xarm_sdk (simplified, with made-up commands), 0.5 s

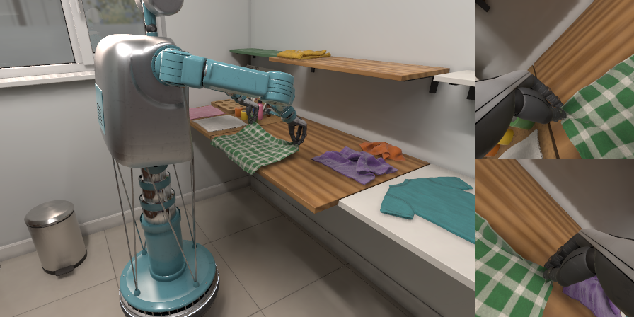R 603 -165 843, 4 0 -100, 100 0 4, 0, tips 15 37 125, 22 50 126, 5 49 125. L 603 204 843, 4 0 -100, -100 0 -4, 0, tips 17 -39 126, 21 -52 126, 5 -40 122. Base. Camera -229 -1115 1328, 44 80 -41, 87 -50 -2
right.set_servo_cartesian([602.9, -165.3, 843.4, 177.7, 0.1, 90.3])
right.set_gripper_position(0)
right.move_thumb(15.3, 37.3, 124.6)
right.move_index(21.9, 50.1, 125.6)
right.move_middle(5.3, 49.3, 125.2)
left.set_servo_cartesian([602.6, 204.1, 843.4, -177.7, 0.2, -89.9])
left.set_gripper_position(0)
left.move_thumb(16.6, -39.5, 125.6)
left.move_index(21.2, -52.4, 125.8)
left.move_middle(4.7, -40.3, 121.5)
base.move(0.0, 0.0, 0.0)

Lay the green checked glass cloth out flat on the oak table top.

right.set_servo_cartesian([647.5, -164.9, 829.2, 173.4, 0.1, 90.3])
right.move_thumb(20.5, 76.2, 103.8)
right.move_index(17.4, 23.4, 110.8)
right.move_middle(4.7, 36.7, 117.8)
left.set_servo_cartesian([646.5, 203.9, 828.9, -173.4, -0.1, -90.0])
left.move_thumb(20.5, -81.0, 102.6)
left.move_index(18.6, -26.3, 111.8)
left.move_middle(5.7, -34.5, 117.6)
